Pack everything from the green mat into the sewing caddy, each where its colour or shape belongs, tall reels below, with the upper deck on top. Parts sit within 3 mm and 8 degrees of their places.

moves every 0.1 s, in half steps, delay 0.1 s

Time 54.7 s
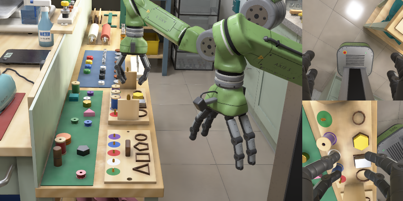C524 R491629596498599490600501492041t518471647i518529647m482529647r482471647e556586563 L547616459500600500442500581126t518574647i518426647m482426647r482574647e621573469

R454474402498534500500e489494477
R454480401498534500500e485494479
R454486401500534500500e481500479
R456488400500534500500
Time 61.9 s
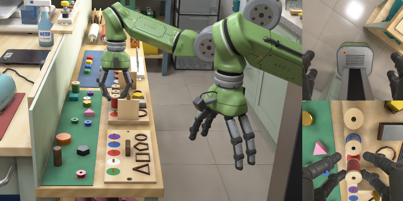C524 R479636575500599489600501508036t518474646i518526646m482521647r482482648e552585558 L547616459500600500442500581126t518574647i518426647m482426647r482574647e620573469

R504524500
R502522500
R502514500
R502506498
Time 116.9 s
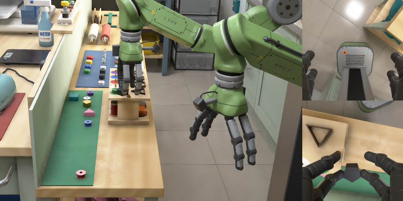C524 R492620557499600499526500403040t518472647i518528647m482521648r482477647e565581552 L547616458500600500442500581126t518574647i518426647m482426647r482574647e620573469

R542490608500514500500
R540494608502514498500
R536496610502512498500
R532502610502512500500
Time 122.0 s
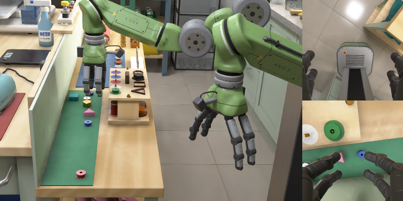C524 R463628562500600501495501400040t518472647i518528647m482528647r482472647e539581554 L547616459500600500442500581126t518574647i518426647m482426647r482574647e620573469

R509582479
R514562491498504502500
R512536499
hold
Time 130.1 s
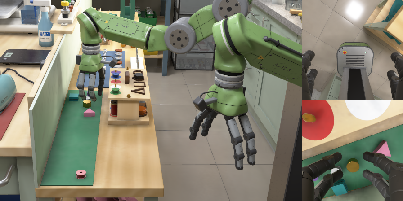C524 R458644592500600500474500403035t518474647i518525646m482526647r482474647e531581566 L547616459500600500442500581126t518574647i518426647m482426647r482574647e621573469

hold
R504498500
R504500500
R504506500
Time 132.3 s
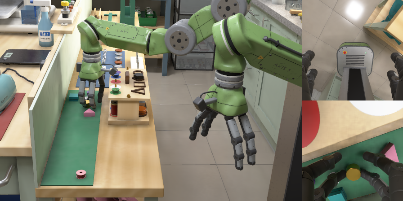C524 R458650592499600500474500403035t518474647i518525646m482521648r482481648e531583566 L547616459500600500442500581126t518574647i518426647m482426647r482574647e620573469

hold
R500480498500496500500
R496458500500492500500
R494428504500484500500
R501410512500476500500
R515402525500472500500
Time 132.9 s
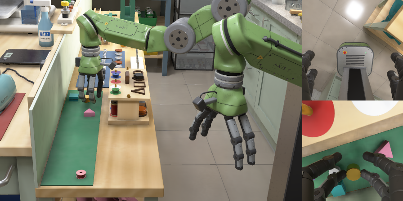C524 R457643592500600500479500402035t518474647i518525646m482521648r482481648e531581567 L547616459500600500442500581126t518574647i518426647m482426647r482574647e620573469

R536406536500470500500
R557422547500470500500
R571438554500470500500
R581456557500470498500
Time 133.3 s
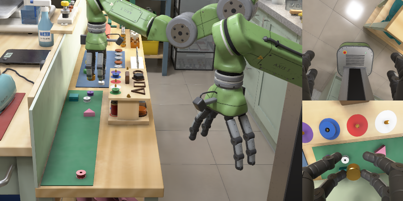C524 R463625599499600500500500400035t518474647i518525646m482521648r482481648e534577569 L547616459500600500442500581126t518574647i518426647m482426647r482574647e621573469

R587468557500470498500
R591482557500470498500
R595494555500470500500
R595506551500472498500
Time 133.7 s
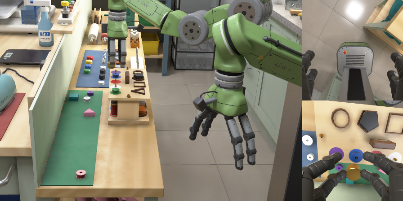C524 R480618610499600499521500402035t518474647i518525646m482521648r482481648e544576571 L547616459500600500442500581126t518574647i518426647m482426647r482574647e620573469

R591514543502474498500
R574520530502478498500
R555522517500484500500
R531514508500490500500
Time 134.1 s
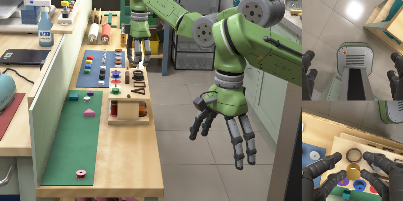C524 R497621619499600500538500408035t518474647i518525646m482521648r482481648e554578570 L547616459500600500442500581126t518574647i518426647m482426647r482574647e620573469

hold
hold
hold
R502504498
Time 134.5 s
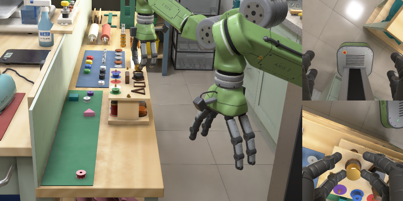C524 R501623620499600500542500409035t518474647i518525646m482521648r482481648e556579569 L547616459500600500442500581126t518574647i518426647m482426647r482574647e620573469

R502510498
R502512500
R502510500
R502510500
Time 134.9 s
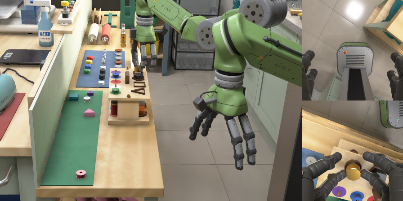C524 R501625620499600500542500409035t518474647i518525646m482521648r482481648e556579569 L547616459500600500442500581126t518574647i518426647m482426647r482574647e620573469

R502508500
hold
hold
hold
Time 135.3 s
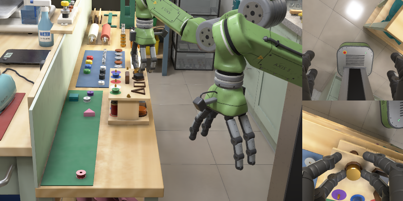C524 R501627620499600500542500409035t518474647i518525646m482521648r482481648e556580569 L547616459500600500442500581126t518574647i518426647m482426647r482574647e620573469

Rm500504500r500492500
Rm500507500r500489500
Rm500510500r500489499
Rm500506500r500492500
Rm500500499r500499500
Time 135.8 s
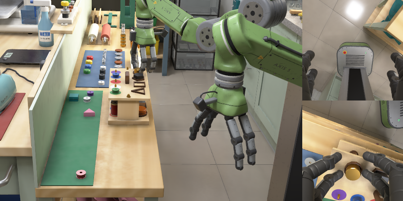C524 R501627620499600500542500409035t518474647i518525646m482527648r482473647e556580569 L547616459500600500442500581126t518574647i518426647m482426647r482574647e620573469

Rr500503500
Rm500497499
hold
Rm500499500
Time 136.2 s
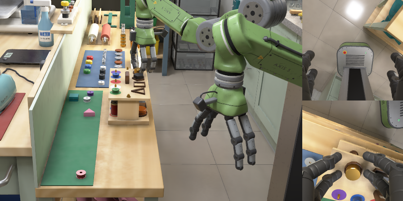C524 R501627620499600500542500409035t518474647i518525646m482527647r482473647e556580569 L547616459500600500442500581126t518574647i518426647m482426647r482574647e620573469

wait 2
R502476500r500501499
R496456498
R464452498500498500500
R428466498500494500500
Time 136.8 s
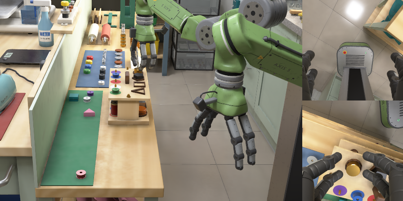C524 R500623620499600500542500409035t518474647i518525646m482526647r482474646e556579569 L547616459500600500442500581126t518574647i518426647m482426647r482574647e620573469

R400482500500492500500
R390498498500490500500 L500500500
R386514501500490502500
R390526500500490502500
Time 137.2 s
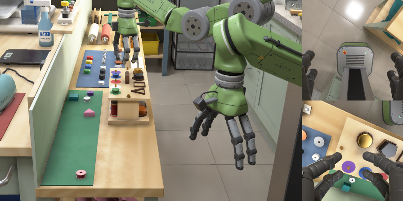C524 R482619620500600499547499412035t518474647i518525646m482526647r482474646e542574575 L547616459500600500442500581126t518574647i518426647m482426647r482574647e620573469

R398544500500492502500
R412562501502492504500
R438584502502492504500
R466594502502492504500
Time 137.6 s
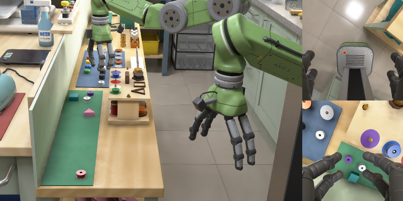C524 R461628620501600499552499415035t518474647i518525646m482526647r482474646e526570581 L547616459500600500442500581126t518574647i518426647m482426647r482574647e620573469

R494586502500492504500
R508566502
R512538501
R508512500502498502500
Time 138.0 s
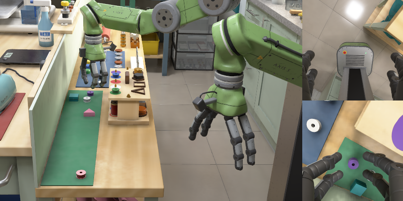C524 R457645621500600499557499418035t518474647i518525646m482526647r482474646e523571582 L547616459500600500442500581126t518574647i518426647m482426647r482574647e621573469

hold
hold
R500508500t500502500i500498500m500498500r500502500
R500514500t500505499i500493499m500493498r500506499
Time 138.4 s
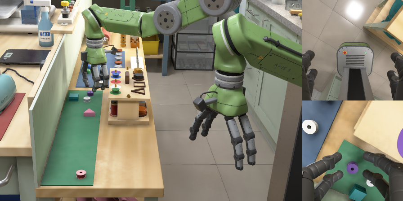C524 R457646621500600500557500418035t518474647i518525646m482526647r482474646e523572582 L547616458500600500442500581126t518574647i518426647m482426647r482574647e620573469

R502518498t500502500i500498500m500498500r500501500
R502516498r500500501
R502512500r500499501
R504508500t500499500
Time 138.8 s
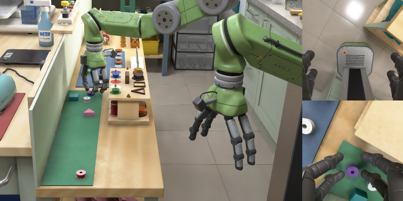C524 R457650621500600500557500418029t518477647i518522646m482523646r482477646e522571582 L547616459500600500442500581126t518574647i518426647m482426647r482574647e620573469

Ri500501500
hold
hold
R502498500m500493500r500506500
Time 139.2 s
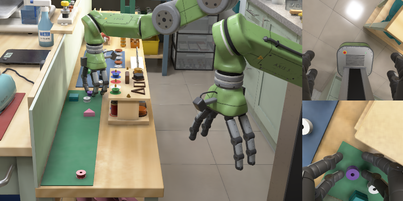C524 R457651621500600500557500418031t518476647i518523646m482523647r482476647e522571582 L547616459500600500442500581126t518574647i518426647m482426647r482574647e620573469

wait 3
Rm500496499r500503499
Rm500495499r500504499
Rm500494498r500505498
Rm500493498r500506498
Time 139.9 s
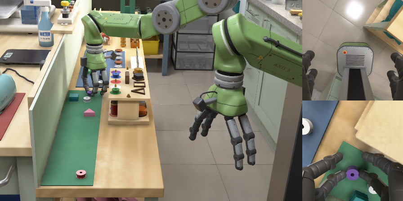C524 R457651621500600500557500418031t518476647i518524646m482517647r482481647e522571582 L547616459500600500442500581126t518574647i518426647m482426647r482574647e620573469

Rm500493498r500507498
Rm500492498r500507498
hold
hold
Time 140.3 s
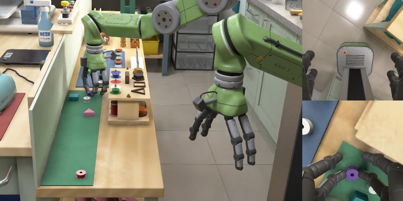C524 R457651621500600500557500418031t518476647i518524646m482517647r482481647e522571582 L547616459500600500442500581126t518574647i518426647m482426647r482574647e620573469

R500480498
R496460498
R490434499
R492418498
